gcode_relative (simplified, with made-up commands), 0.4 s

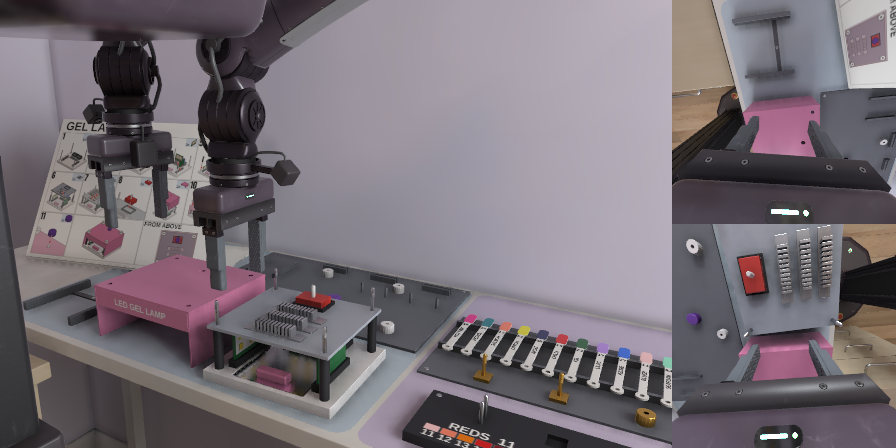R 300 94 107, 0 0 -100, -100 -6 0, 70. L 295 292 158, 0 0 -100, 99 -14 0, 70. Base. Camera -236 -415 375, 81 53 -27, 55 -83 1

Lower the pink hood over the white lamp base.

T1 G91 G1 X0.5 Y0.4 Z0.0
T2 G91 G1 X-8.5 Y12.0 Z-43.5 A0.0 B0.3 C9.8 S70.0
